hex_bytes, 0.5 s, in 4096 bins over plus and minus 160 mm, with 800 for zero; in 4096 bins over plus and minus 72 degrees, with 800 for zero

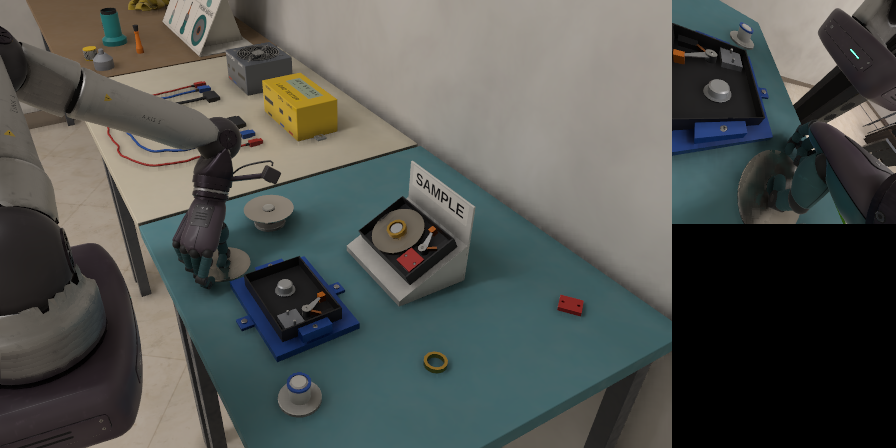R -213 671 789, 0 100 0, -24 0 -97, 19, tips 17 21 107, 18 66 108, 6 44 69, -10 40 61, -21 39 55. Base. Camera 668, 0 58 82, 100 1 0

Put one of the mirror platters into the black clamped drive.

7FF7FA6E0800800800D507FA7ED8087F780D80D8008017FB8038138047FC8117FD800800800
